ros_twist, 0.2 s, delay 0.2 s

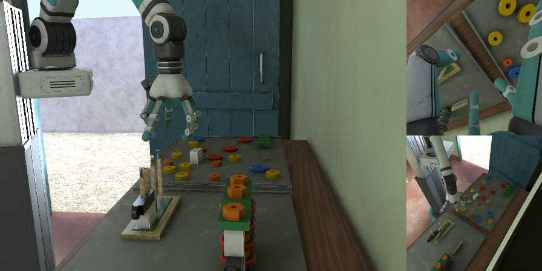R 366 -413 159, 0 -1 -100, 93 -37 0, 78, tips 0 -47 147, 111 -36 131, 28 37 146, -28 38 146, -113 -37 129. Base. Camera 213 -1340 358, 24 95 -22, 97 -25 -3

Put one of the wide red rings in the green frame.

twist: {linear: {x: 0.095, y: 0.212, z: -0.056}, angular: {x: 0.00, y: 0.00, z: 0.00}}
gripper: {position: 0.077}
thumb: {thumb_x: 0.000, thumb_y: 0.000, thumb_z: 0.000}
index: {index_x: 0.004, index_y: -0.003, index_z: -0.005}
middle: {middle_x: 0.000, middle_y: 0.000, middle_z: 0.000}
ring: {ring_x: 0.000, ring_y: 0.000, ring_z: 0.000}
little: {little_x: 0.000, little_y: 0.000, little_z: 0.000}
cmd_vel: {linear: {x: 0.000, y: 0.000}, angular: {z: 0.00}}
